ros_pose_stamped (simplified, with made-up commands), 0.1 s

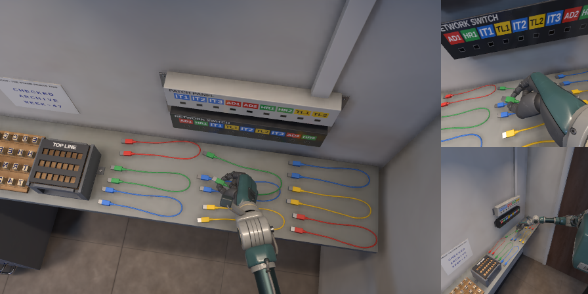R 596 -251 951, 26 65 -71, 92 -39 -2, 1, tips 16 36 124, 16 60 125, 6 44 68, -10 40 60, -21 40 54. Base. Camera 245 -295 2076, 38 5 -93, 14 -99 0
pose: {position: {x: 0.5957, y: -0.2515, z: 0.9505}, orientation: {x: -0.773, y: -0.510, z: -0.310, w: 0.216}}
gripper: {position: 0.0007}
thumb: {thumb_x: 0.0159, thumb_y: 0.0362, thumb_z: 0.1240}
index: {index_x: 0.0163, index_y: 0.0598, index_z: 0.1249}
middle: {middle_x: 0.0063, middle_y: 0.0440, middle_z: 0.0678}
ring: {ring_x: -0.0095, ring_y: 0.0400, ring_z: 0.0599}
little: {little_x: -0.0211, little_y: 0.0399, little_z: 0.0543}
base: {forward: 0.0000, left: 0.0000, turn_left: 0.000}

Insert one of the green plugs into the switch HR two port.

pose: {position: {x: 0.5938, y: -0.2845, z: 0.9687}, orientation: {x: -0.813, y: -0.441, z: -0.325, w: 0.196}}
gripper: {position: 0.0000}
thumb: {thumb_x: 0.0169, thumb_y: 0.0452, thumb_z: 0.1209}
index: {index_x: 0.0172, index_y: 0.0508, index_z: 0.1219}
middle: {middle_x: 0.0063, middle_y: 0.0440, middle_z: 0.0648}
ring: {ring_x: -0.0095, ring_y: 0.0410, ring_z: 0.0569}
little: {little_x: -0.0211, little_y: 0.0409, little_z: 0.0523}
base: {forward: 0.0000, left: 0.0001, turn_left: 0.000}
